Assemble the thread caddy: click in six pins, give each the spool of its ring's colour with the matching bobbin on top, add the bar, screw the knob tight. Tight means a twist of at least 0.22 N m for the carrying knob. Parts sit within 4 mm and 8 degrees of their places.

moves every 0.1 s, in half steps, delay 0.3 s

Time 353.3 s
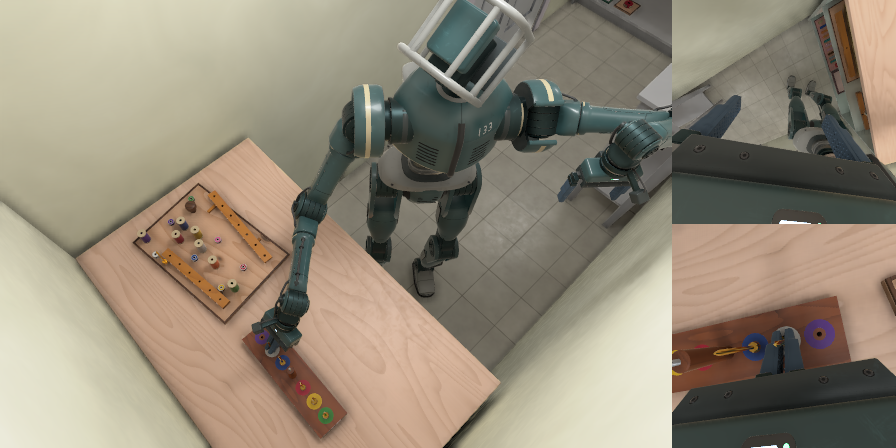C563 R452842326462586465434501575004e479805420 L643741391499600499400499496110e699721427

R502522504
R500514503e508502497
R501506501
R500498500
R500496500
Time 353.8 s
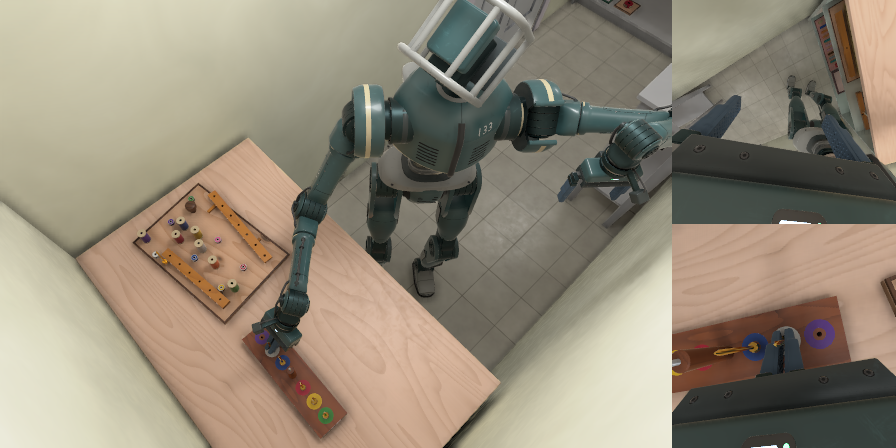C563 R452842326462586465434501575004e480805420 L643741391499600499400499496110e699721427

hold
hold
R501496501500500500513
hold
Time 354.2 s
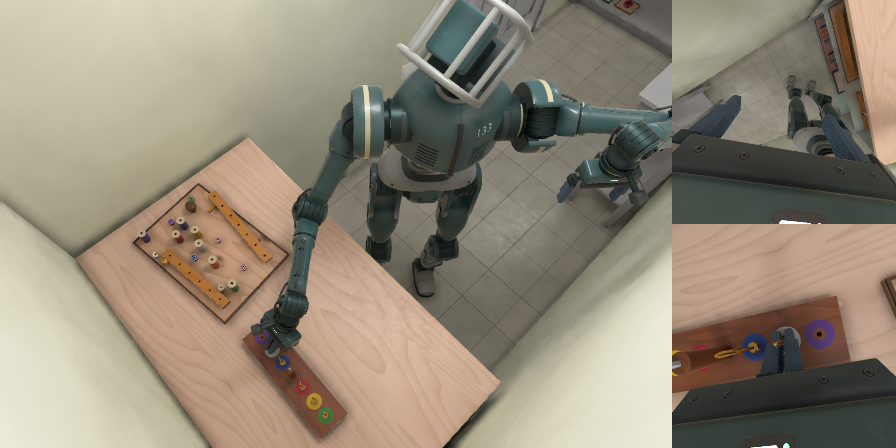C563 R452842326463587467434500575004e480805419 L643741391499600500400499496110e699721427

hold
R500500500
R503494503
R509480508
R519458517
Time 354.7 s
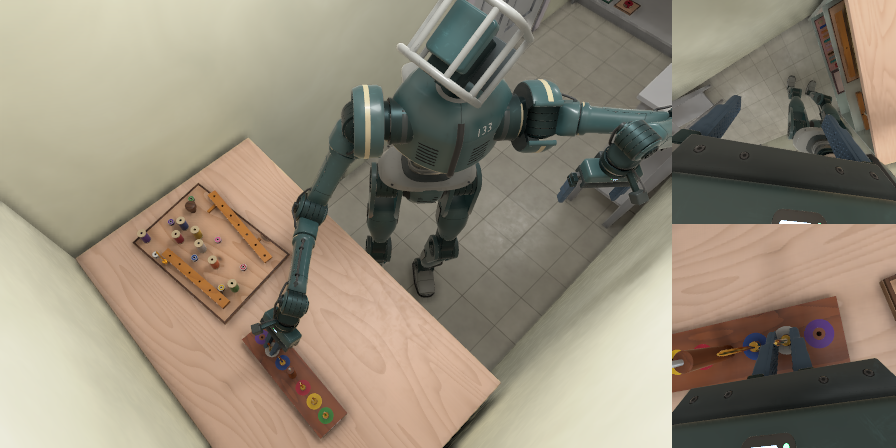C563 R452841326463587466434501575017e480805419 L643741391499600499400499496110e699721427

R528436525
R515430537500502500500
R482442551500508500500e481500524
R444462560500512500513e475500534
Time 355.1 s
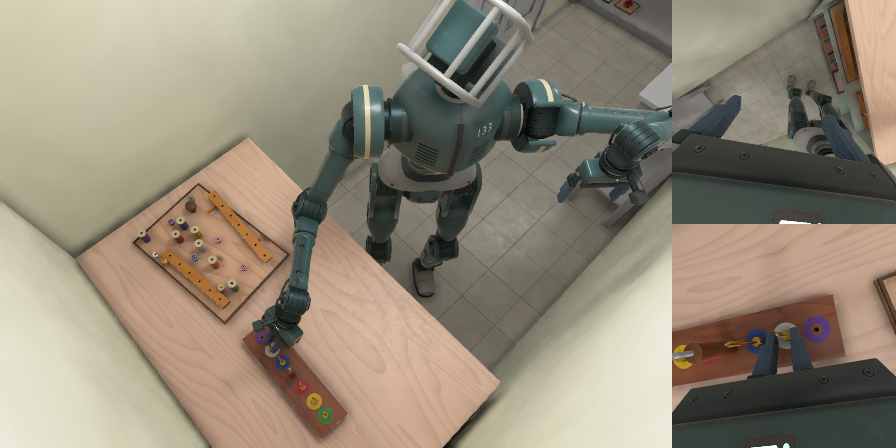C563 R455835329463587466434501575017e479805421 L643741391499600499400499496110e699721427

R421480561501514499500e471496538
R411492560501514499500e470492540
R410496559501514501500
R408496558501516501500
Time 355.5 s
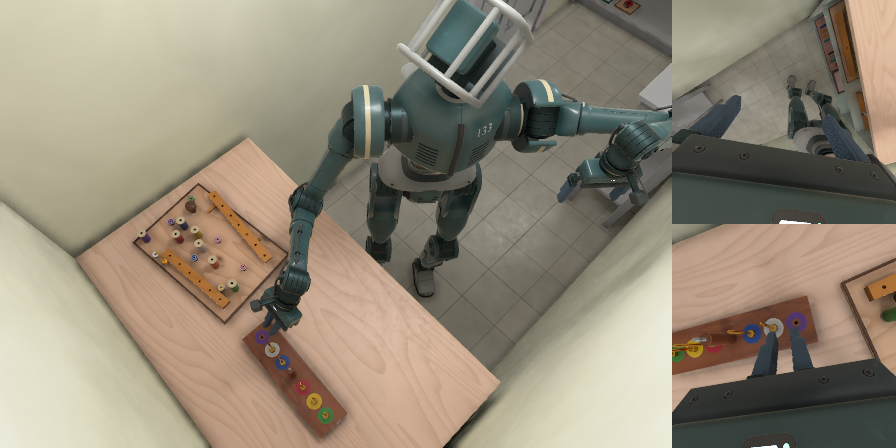C563 R449824340461586468438501579027e474805428 L643741391499600500400499496110e699721427

R408496558500516500500
R408496558500514500500e478490534
R408496560500514500500e479490530
R408496560500516500500e480486525
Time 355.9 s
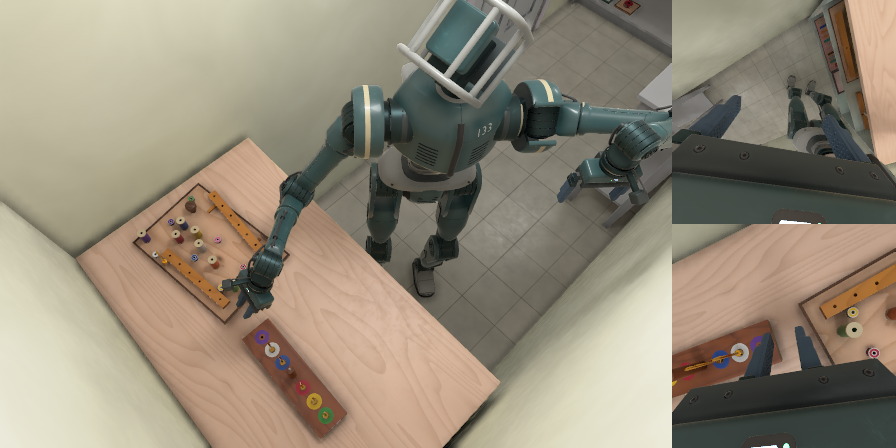C563 R429823352458587474447501585030e468802436 L643741391499600499400499496110e699721427

R407496559501516501500e479484524
R410496559501514501500e478482518
R410496559500514500500
R410494559499516501500
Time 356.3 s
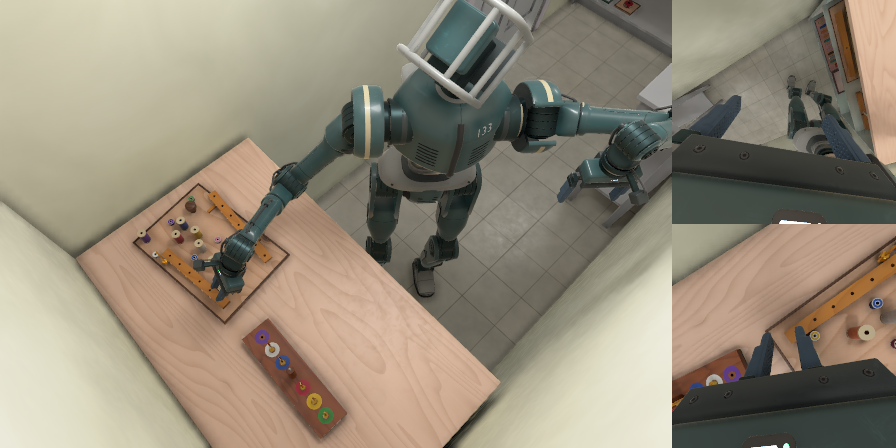C563 R410822365456587478457501590030e463799441 L643741391499600499400499496110e699721427

R408496560500516503500
R410496559501514501500
R410496559500514500500
R414494554500514500500e476470494
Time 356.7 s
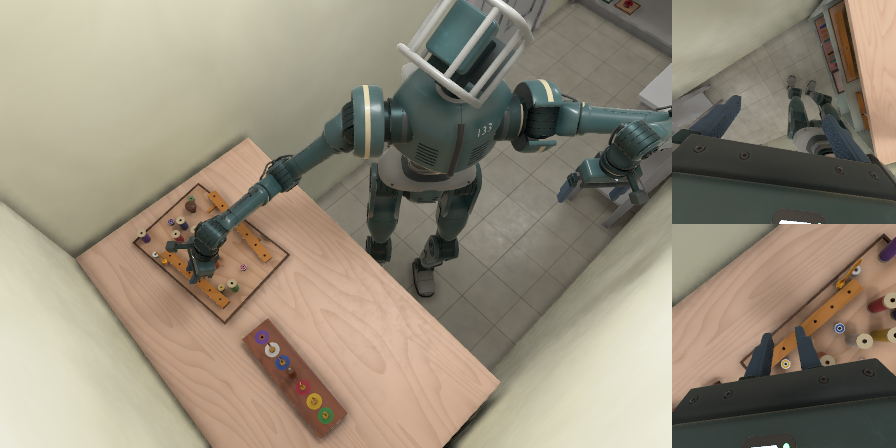C563 R390822377453587483467501594030e458795445 L643741391499600499400499496110e699721427

R421496550500514500500e477470490
R436496542501512501500e478472491
R454496531501508501500
R474498517
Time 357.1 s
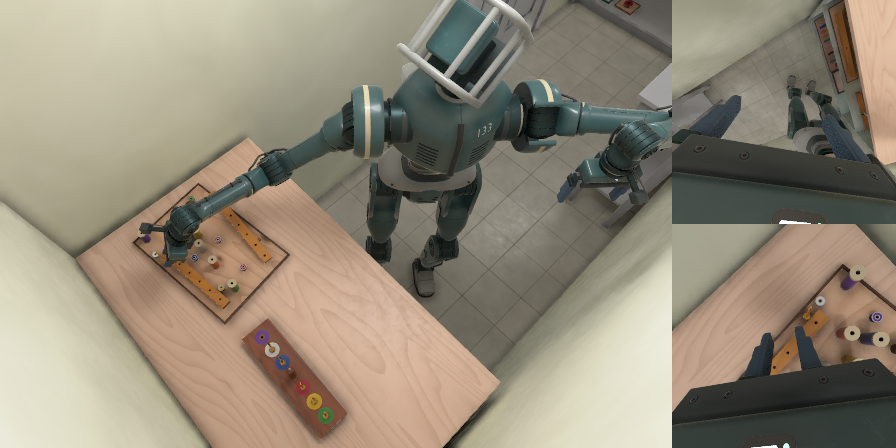C563 R371821390452587488477501597030e452788444 L643741391499600499400499496110e699721427

R490500505499502501500
hold
R500500500
hold
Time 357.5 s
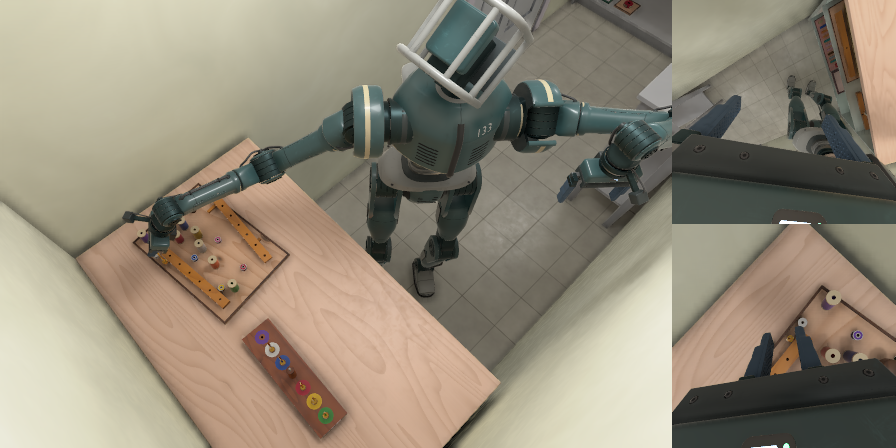C563 R363821395452587491482500598030e450785443 L643741391499600499400499496110e699721427

R500508500
R500524500
R500546500500500500489
R500568500
R501576499
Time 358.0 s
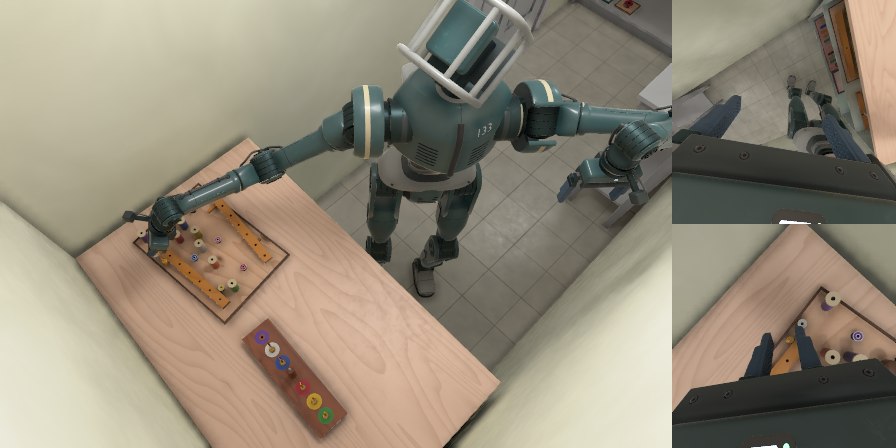C563 R363822395451587491482500598030e450785443 L643741391499600499400499496110e699721427

R500574500
R500560500
R500540500
R500522500
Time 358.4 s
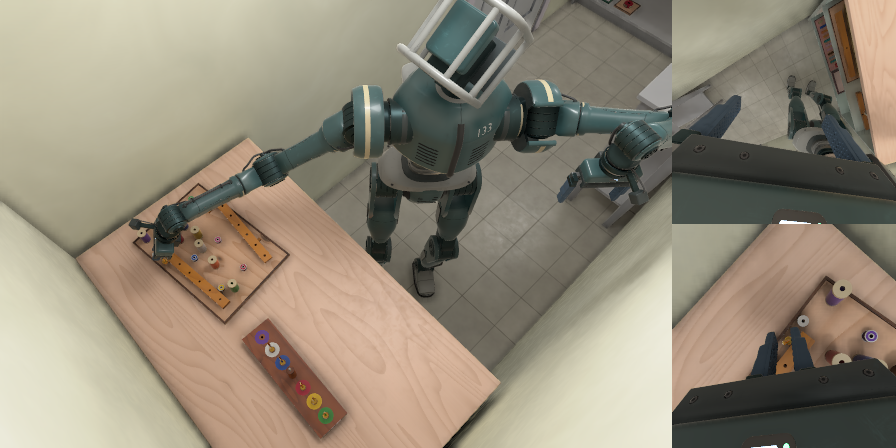C563 R363836395451587491482500598019e452788442 L643741391499600499400499496110e699721427

hold
hold
R500498500500500500481
hold
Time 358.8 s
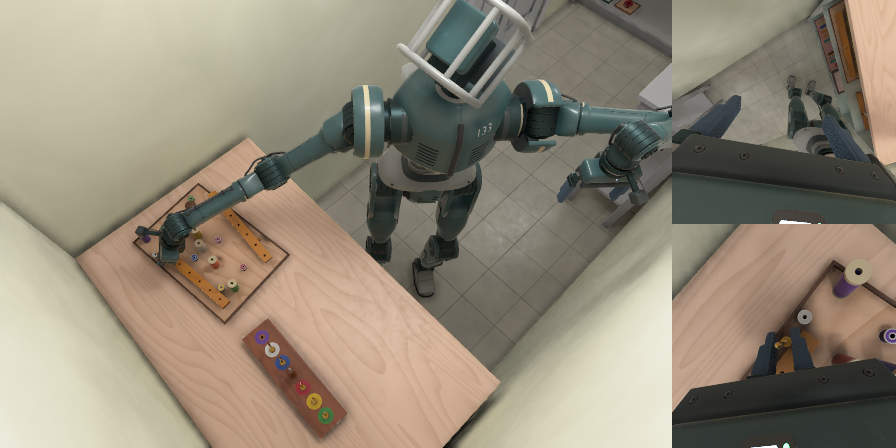C563 R363844395451587491482500598019e453789440 L643741391499600499400499496110e699721427

hold
R500500500
hold
hold
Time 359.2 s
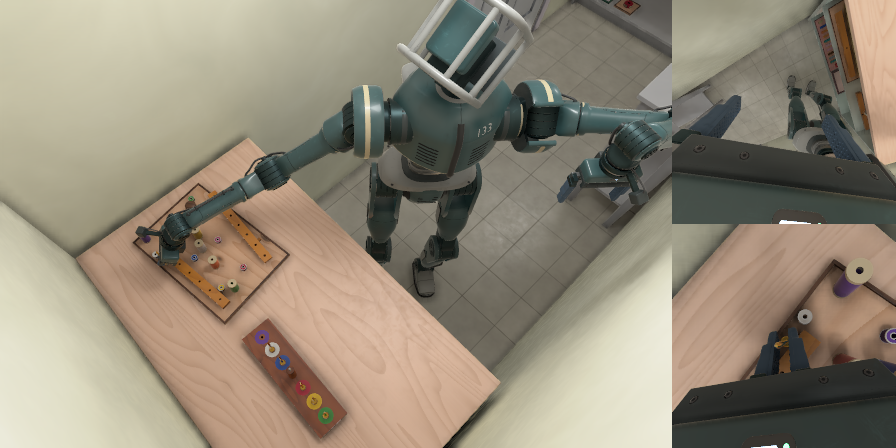C563 R363843395451587491482500598005e453789440 L643741391499600499400499496110e699721427

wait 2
R500484500
R504468498
R519454485500496500500e506508508
R541454469501492499500
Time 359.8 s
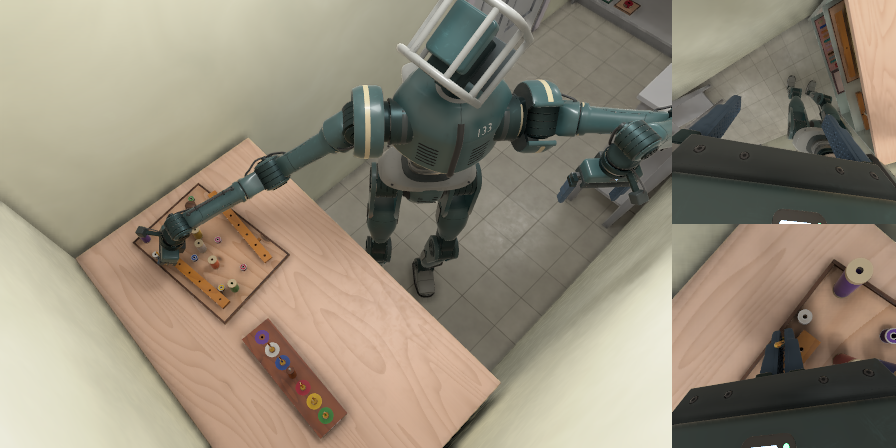C563 R363843395451587491482500598004e453789441 L643741391499600499400499496110e699721427

R564472452501488499500
R580492440500484500500
R587504436500482500500
R588504434500482500500
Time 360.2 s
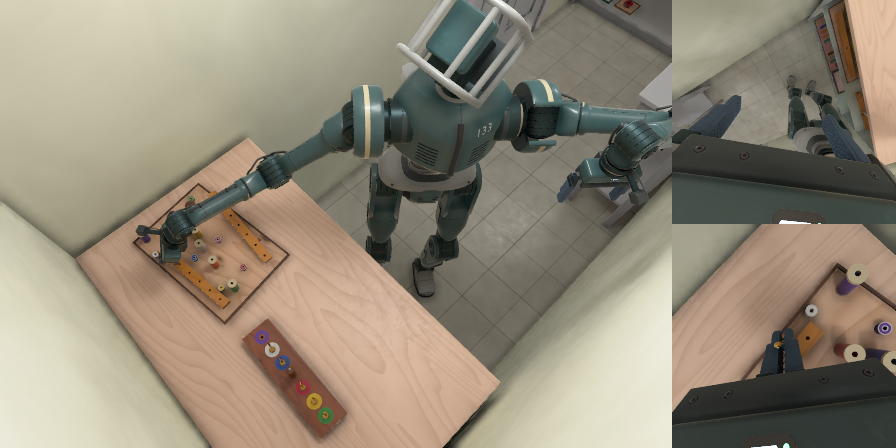C563 R371834389452587489477500597004e455792443 L643741391499600499400499496110e699721427

R587504433499484499500e531528490
R586502434499484499500e529526486
R587502436500482500500e525520484
R587502436500482500500e523518483
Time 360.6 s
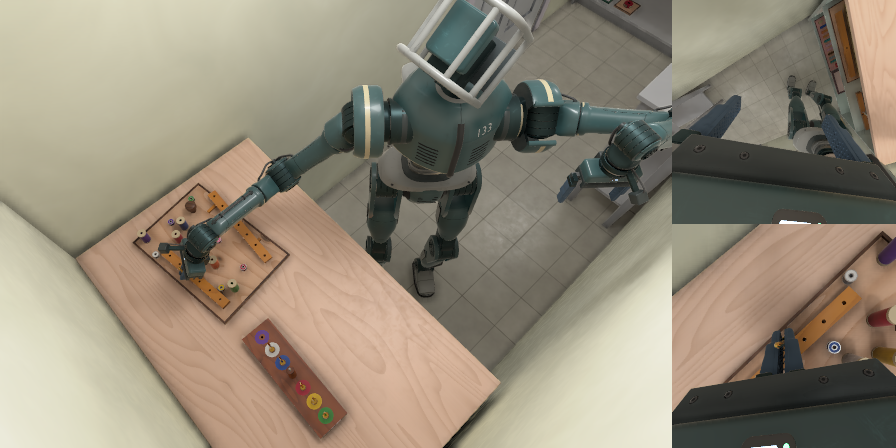C563 R389834375453587482465500594004e461798443 L643741391499600499400499496110e699721427

R586502434499484499500e523516477
R586504434501482499500e523514475
R587504436501482499500
R587502436500484500500
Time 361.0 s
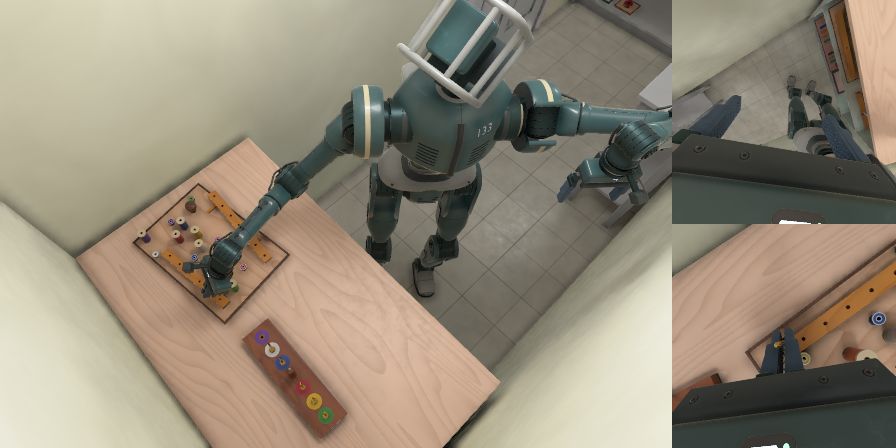C563 R408835362456587477454500589004e467802439 L643741391499600499400499496110e699721427

R587502436499484499500
R587502436499482499500e526510465
R580502440500484500500e529510464
R572502446500486500500
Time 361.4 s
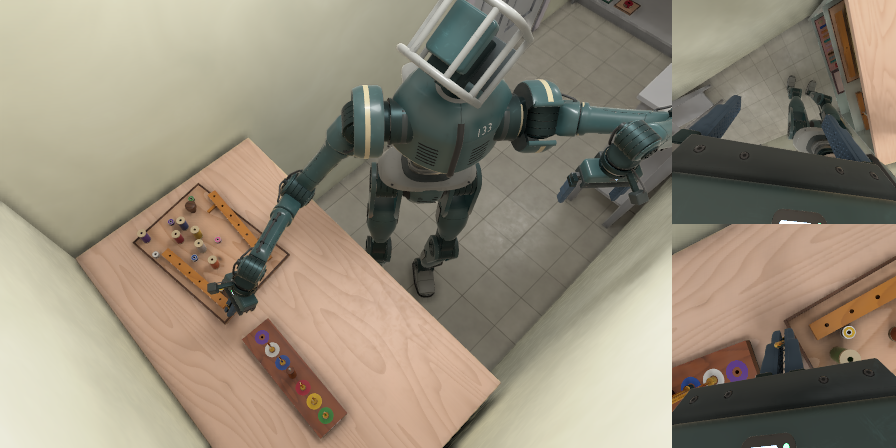C563 R427835348459587472443500582004e471804433 L643741391499600499400499496110e699721427

R553500462500490500500
R533502476500494500500
R516502488499496499500
hold
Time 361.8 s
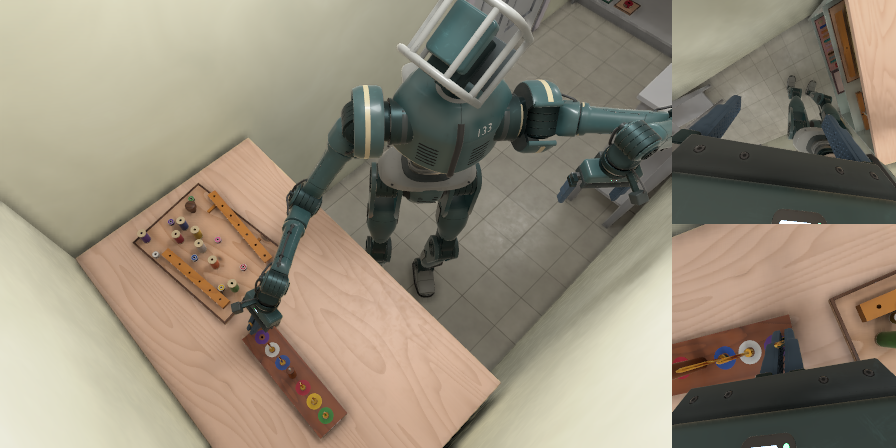C563 R442835337462587468435500576004e476806426 L643741391499600499400499496110e699721427

hold
hold
R500508500
R500516500
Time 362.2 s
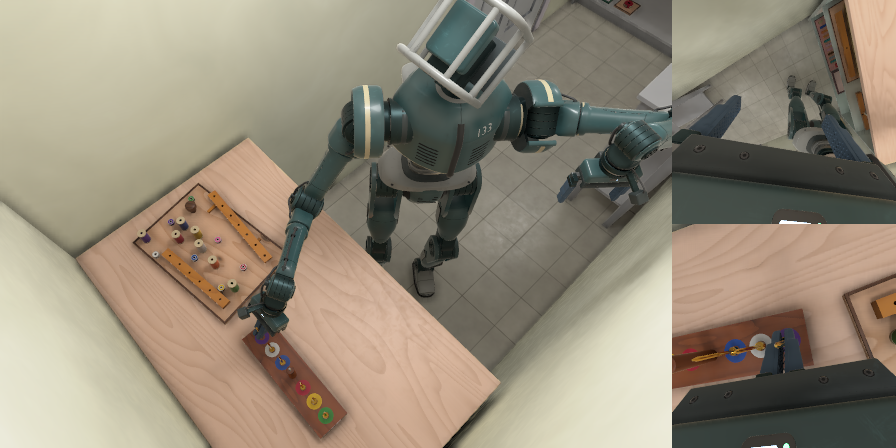C563 R444835335463587466434501575004e477806426 L643741391499600499400499496110e699721427

R500518500
R499514499
R500512500
R500514500
R500518503
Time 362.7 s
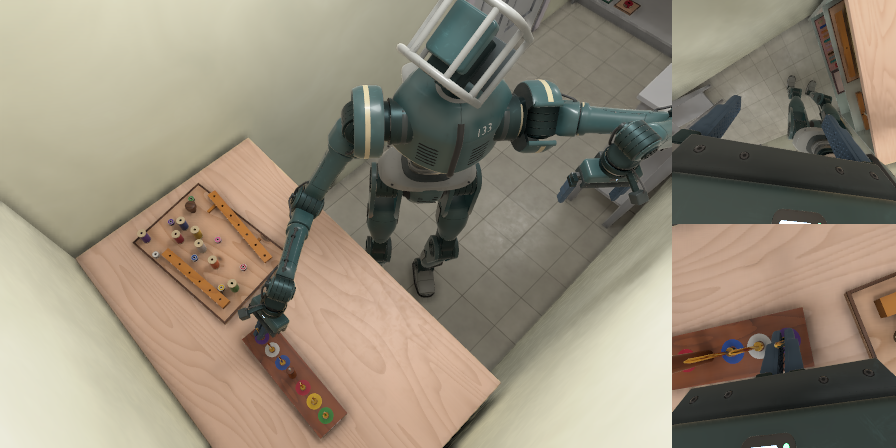C563 R444838335463587466434501575004e477806426 L643741391499600499400499496110e699721427

R500526506
R500530506
R500536506
R500534506
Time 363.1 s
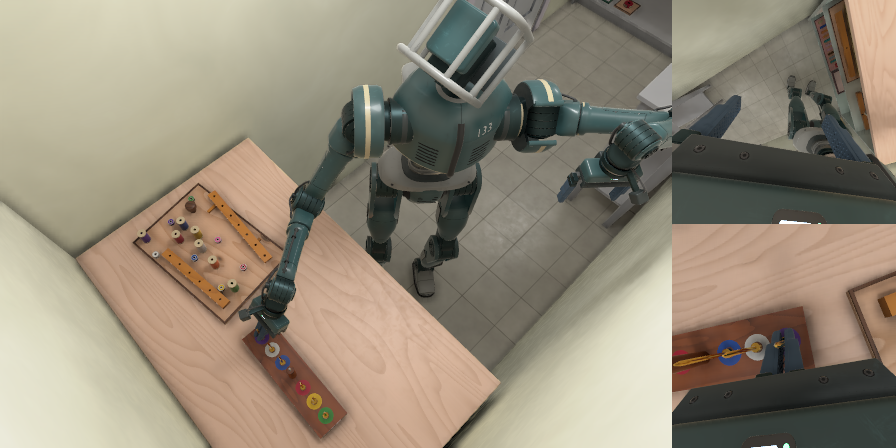C563 R444840335463586466434501575004e478807427 L643741391499600499400499496110e699721427

R500530506
hold
hold
R500520503
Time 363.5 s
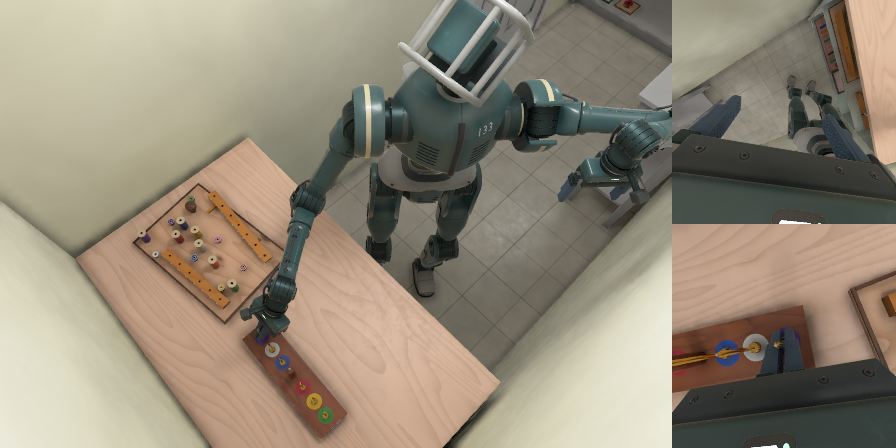C563 R444842335462586465433502575004e478807427 L643741391499600499400499496110e699721427

R500512503e507502495
R500504500
R500498500
R500496500
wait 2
